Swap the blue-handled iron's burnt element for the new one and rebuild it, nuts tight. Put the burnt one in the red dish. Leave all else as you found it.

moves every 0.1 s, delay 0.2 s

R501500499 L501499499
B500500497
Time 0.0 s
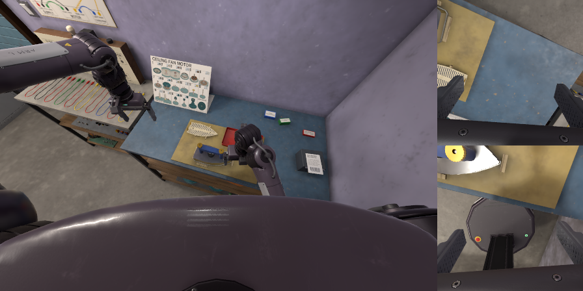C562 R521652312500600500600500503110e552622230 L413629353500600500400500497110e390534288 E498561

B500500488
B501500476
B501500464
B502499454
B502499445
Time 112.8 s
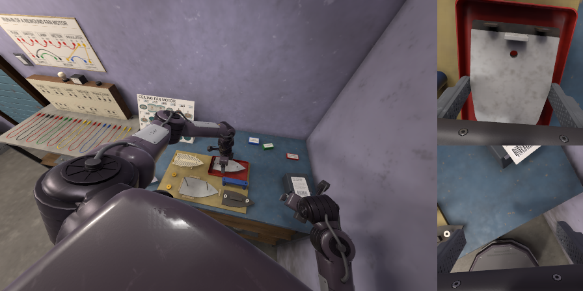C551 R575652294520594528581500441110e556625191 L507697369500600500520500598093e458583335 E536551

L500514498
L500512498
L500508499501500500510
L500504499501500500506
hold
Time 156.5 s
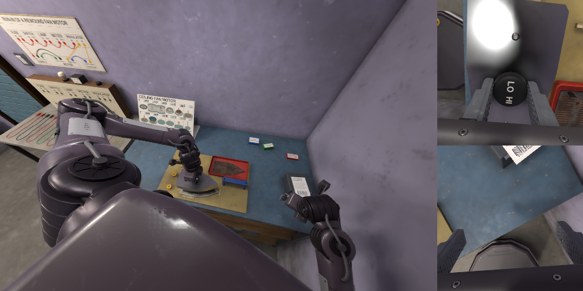C551 R576652294520594528581500441110e556625192 L468678336500600500520500598039e409565324 E536551

hold
L500498498
L500499498
L500507499
L500515499
L500520498
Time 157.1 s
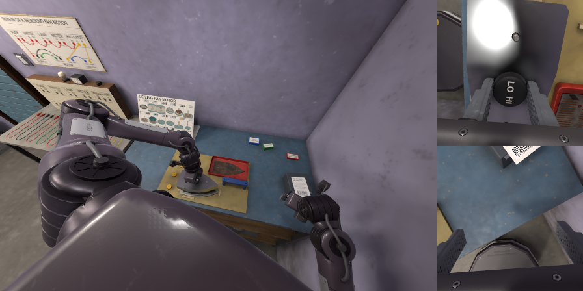C551 R576652294520594528581500441110e556625192 L468680336500600500520500598039e409565324 E536551

L501521499
L500518499
L500514498
L500511498
L500508499
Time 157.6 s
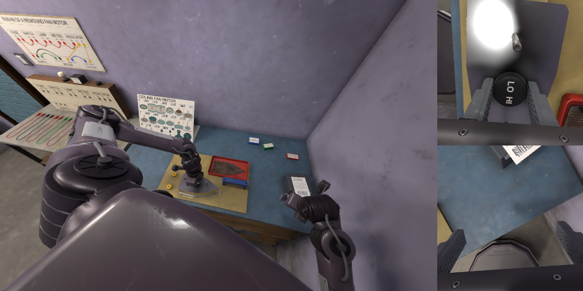C551 R576652294520594528581500441110e556625192 L468692336500600500520500598039e413571326 E536551

L500504499
hold
hold
hold
L500499499500500500521
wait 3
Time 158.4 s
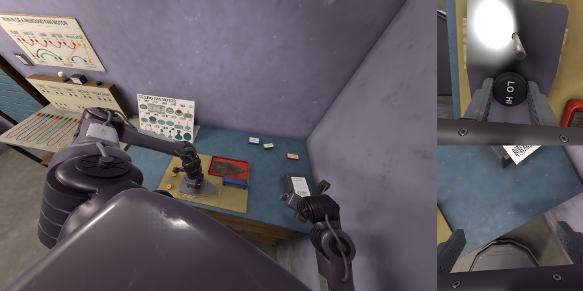C551 R576652294520594528581500441110e556625192 L468694336500600500520500598039e414573326 E536551

hold
hold
hold
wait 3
L500487498
L500472498
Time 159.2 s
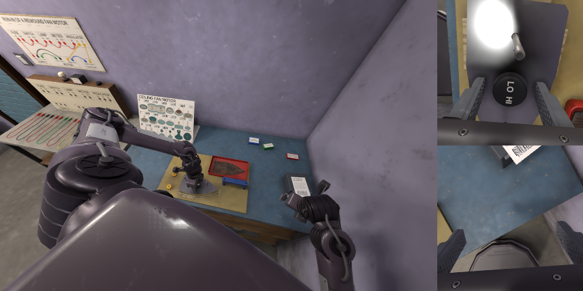C551 R576652294520594528581500441110e556625192 L468694336500600500520500598060e414573326 E536551

L500459499
L503453499500500500488
L516458500
L531469501
L545483503e532510520
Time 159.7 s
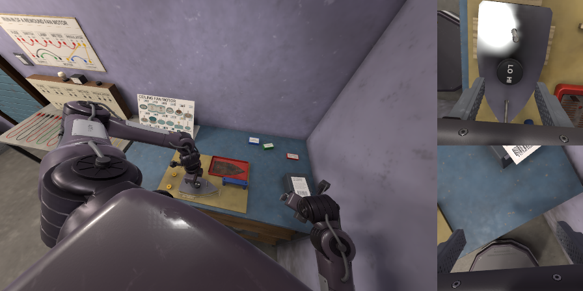C551 R576652294520594528581500441110e556625192 L469676336501600500520500598060e409564325 E536551

L553495503
L555499503
L554500503
L553501503501501500500
L551506502
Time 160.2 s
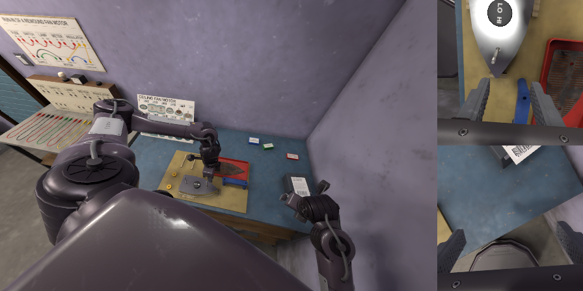C551 R575653294520594528581500441110e556625192 L495670338500600500520500598048e430573334 E536551

L542519501
L531531501
L516531500500500500500
L505523500e514508498
L500512499
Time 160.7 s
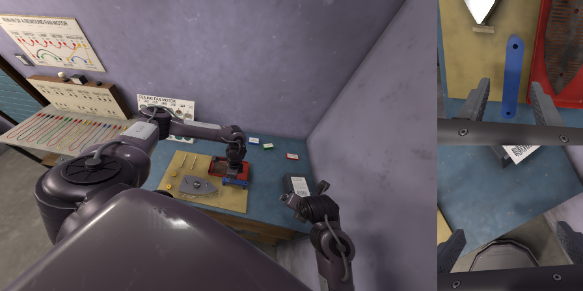C551 R575653294520594528581500441110e556625192 L518680340500600500521500598048e451582336 E536551

hold
hold
hold
L499507499
L499514499
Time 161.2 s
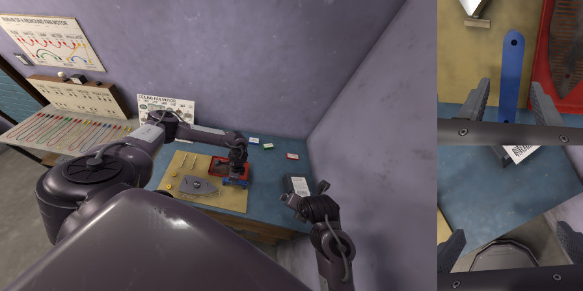C551 R575652294520594528581500441110e556625192 L518685340500600500521500598048e452582336 E536551

L499516499
L500515499
L500513499
L500509499
L500504499
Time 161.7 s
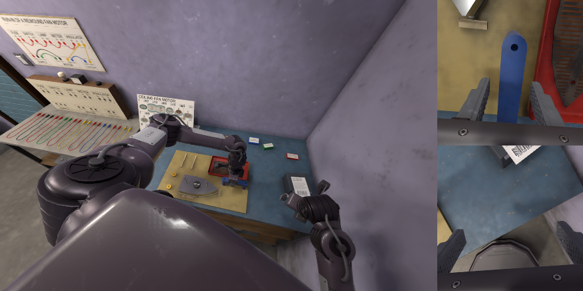C551 R575652294520594528581500441110e556625192 L518693340500600500521500598048e454586334 E536551

hold
hold
L499499498500500500460
L500499499500500500460
L500499499500500500460
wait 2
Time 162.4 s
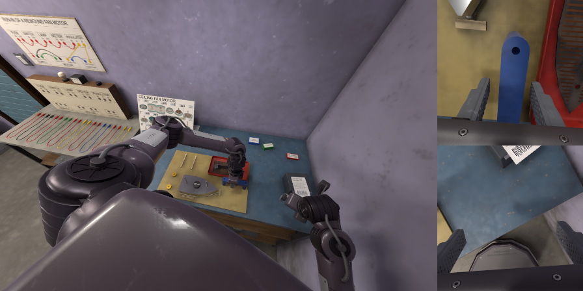C551 R575652294520594528581500441110e556625192 L518694340500600500520500598048e455586334 E536551

L499499499500500500465
hold
hold
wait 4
L500487499
L500474499
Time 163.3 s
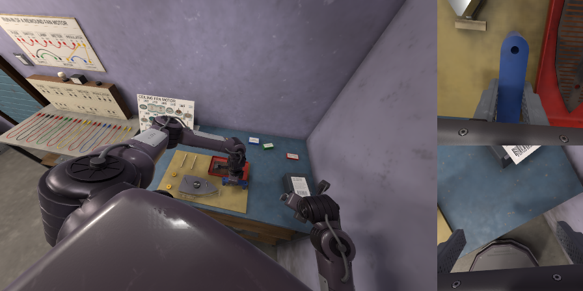C551 R575652294520594528581500441110e556625192 L518694340500600500520500598025e454586334 E536551

L500460499
L498452499
L491449498
L482452497e481472508
L470460497e474468506
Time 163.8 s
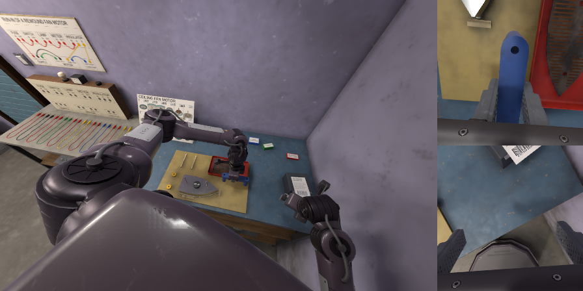C551 R575652294520594528581500441110e556625192 L517676340500600500521500598025e447578337 E536551

L460470496
L452482495
L448491495
L447497495
L449499495
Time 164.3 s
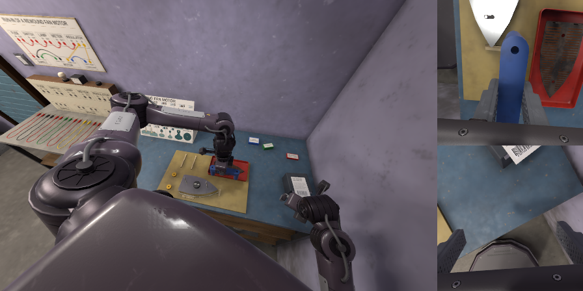C551 R575652294520594528581500441110e556625192 L497659338500600500521500598025e425566334 E536551

L450500495
L454499496
L464500496
L476501497
L489500498
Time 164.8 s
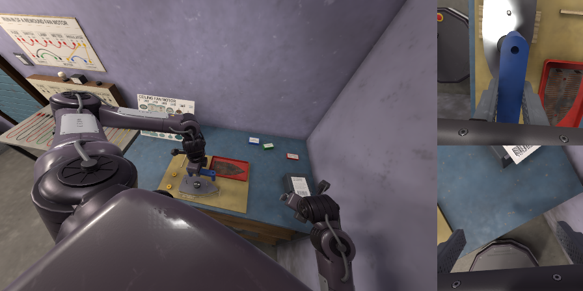C551 R576652294520594528581500441110e556625192 L470659337500600500520500598025e404558322 E536551

hold
L501499499
hold
L500500498
L499505498
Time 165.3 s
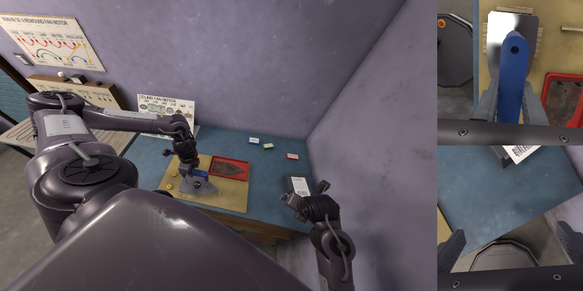C551 R576652294520594528581500441110e556625192 L466660336500600500521500598025e402557320 E536551

L500511499
L501513499501500500500
L500512499
L500512499
L500511498
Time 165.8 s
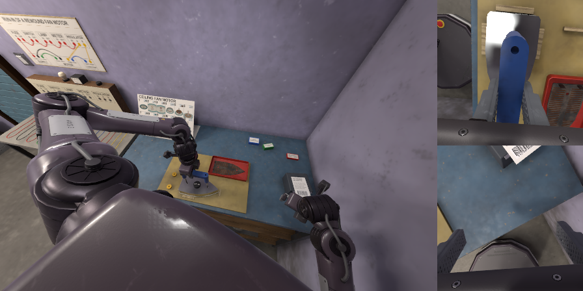C551 R576652294520594528581500441110e556625192 L466665336500600500520500598025e404558321 E536551

L500506498
hold
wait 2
L500499499
L500504499
L500511499
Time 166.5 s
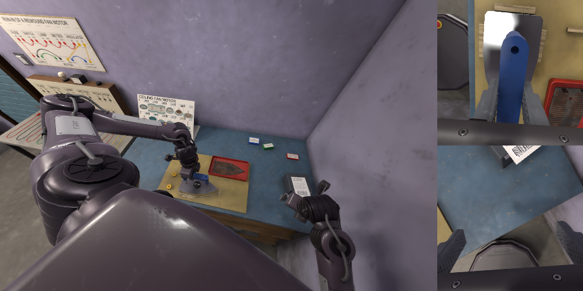C551 R576652294520594528581500441110e556625192 L466669336500600500521500598025e405560322 E536551

L500517499
L500521499
L500520498
L500516498
L501512499
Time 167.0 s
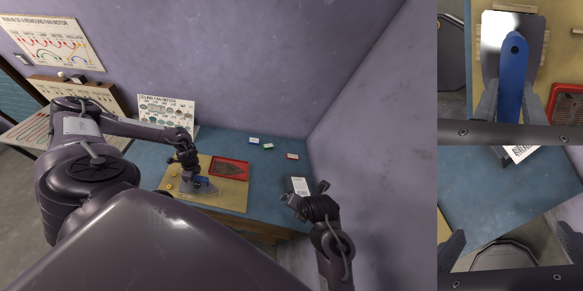C551 R576652294520594528581500441110e556625192 L466678336500600500520500598025e408564324 E536551

L500510499
L500506498
hold
hold
hold
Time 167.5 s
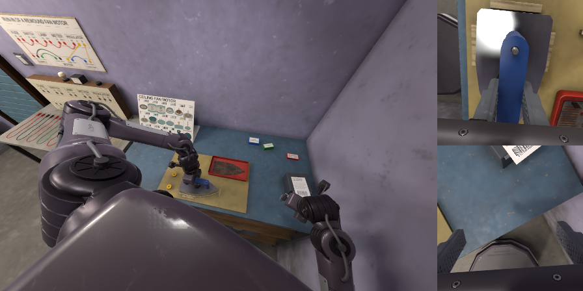C551 R576652294520594528581500441110e556625192 L466684336500600500521500598025e409566325 E536551

L500500499500500500523
hold
hold
hold
hold
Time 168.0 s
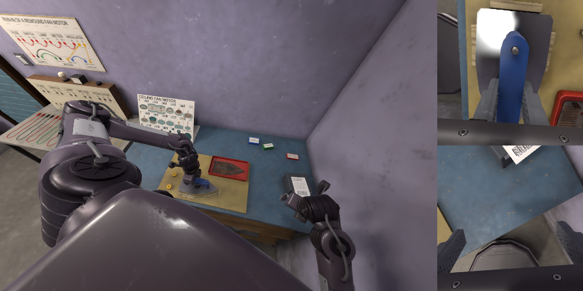C551 R576652294520594528581500441110e556625192 L466684336500600500520500598029e409566325 E536551

hold
hold
hold
L500486498
L499473499500499500496
L494464500500496500500
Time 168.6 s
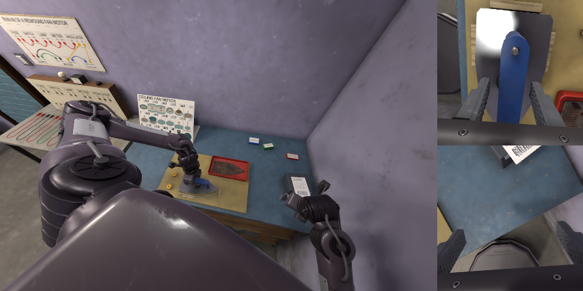C551 R576652294520594528581500441110e556625192 L466682336500600500521500598048e408565324 E536551

L485463499500491500500
L469483499500483500500
L455506499500476500500
L449517499500472500500
L450520500500472500500
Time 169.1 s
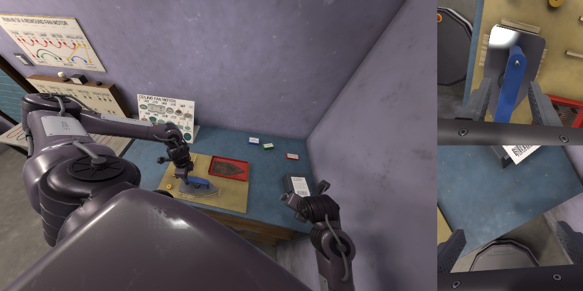C551 R575652294520594528581500441110e556625192 L453671337500600500496500600044e398555316 E536551

L454524500500474500500
L459529500500476500500
L469537500500482500500
L480541499500489500500
L490535499501495500500
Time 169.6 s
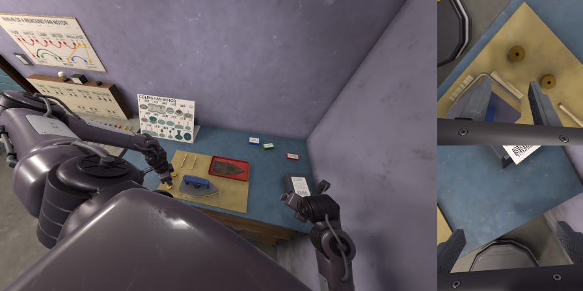C551 R576652294520594528581500441110e556625192 L429687337500600500451500587044e396554313 E536551

L497524499501498500500
L500512498
L500502498
hold
hold
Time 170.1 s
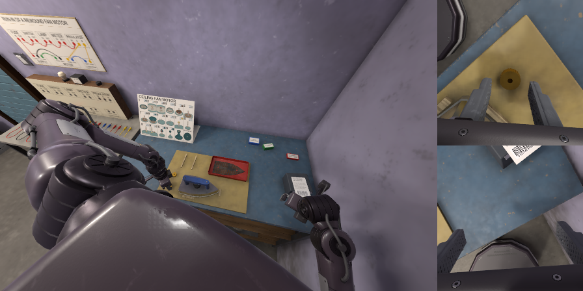C551 R576652294520594528581500441110e556625192 L427699337500600500447500585044e400561317 E536551

L500507499
L500515499
L500515499e510511508
L501511499
L501505500
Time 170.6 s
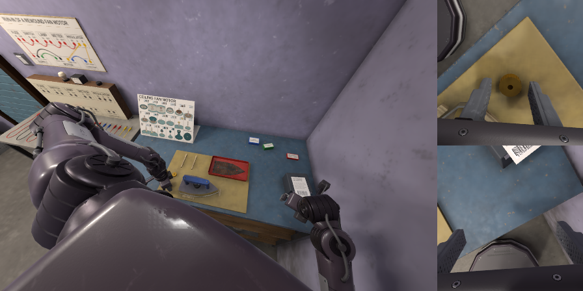C551 R576652294520594528581500441110e556625192 L426704337500600500447500585044e403564319 E536551

hold
hold
L501499498500500500460
L501499498500500500460
L501499499500500500460
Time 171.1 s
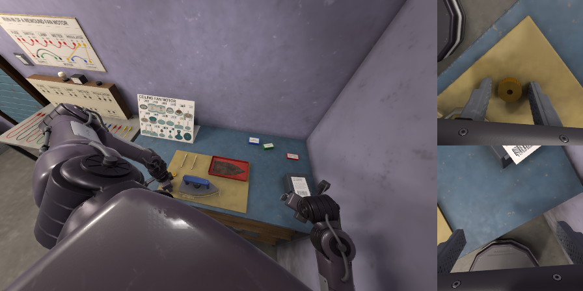C551 R576652294520594528581500441110e556625192 L426705337500600500447500585044e404565320 E536551

hold
L500499499500500500469
hold
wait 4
L500487499
L501474499
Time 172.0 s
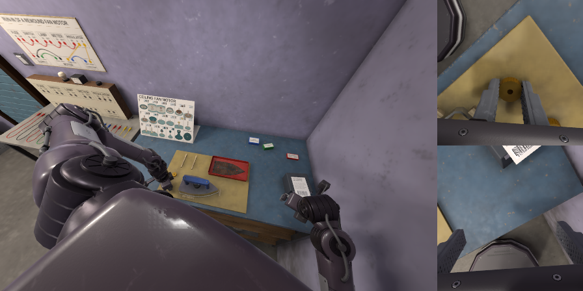C551 R576652294520594528581500441110e556625192 L427705337500600500447500585025e404565319 E536551

L504461499500496500500
L508453499500490500500
L517452499500480500500
L526456500500471500500
L535462501500462500500
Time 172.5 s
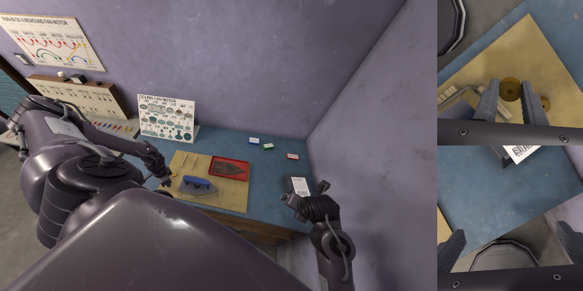C551 R576652294520594528581500441110e556625192 L429687337500600500438500578025e396553312 E536551

L540467502499456500500
L538473502499457500500
L532477501500463500500
L523483500500473500500
L515488499500482500500
